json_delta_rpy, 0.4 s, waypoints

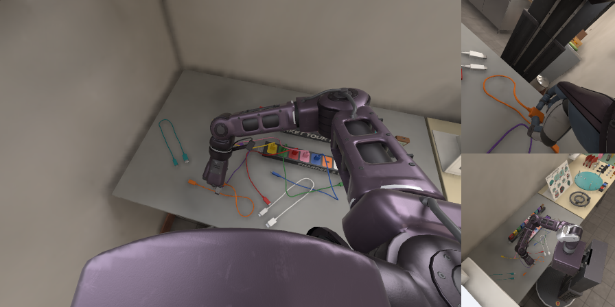R 295 31 863, -2 1 -100, -96 28 2, 6, tips 14 25 90, 15 50 92, 5 38 53, -9 36 47, -18 35 42. Base. Head 0 63. Camera 114 -2 1432, 45 0 -89, 0 -100 0

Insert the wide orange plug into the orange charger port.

{"arm": {"position": {"x": -30.6, "y": -90.7, "z": 13.0}, "rotation": {"roll": -0.3, "pitch": 0.3, "yaw": 0.1}, "grip": 0.00, "thumb": {"thumb_x": 0.9, "thumb_y": 10.9, "thumb_z": -5.2}, "index": {"index_x": 1.9, "index_y": -10.8, "index_z": -5.7}, "middle": {"middle_x": 0.0, "middle_y": 0.0, "middle_z": -0.1}, "ring": {"ring_x": 0.8, "ring_y": -0.7, "ring_z": -0.1}, "little": {"little_x": 0.5, "little_y": -0.8, "little_z": 0.4}}, "base": {"forward": 0.1, "left": 0.1, "turn_left": 0.0}, "head": {"pan": 0.1, "tilt": -0.1}}
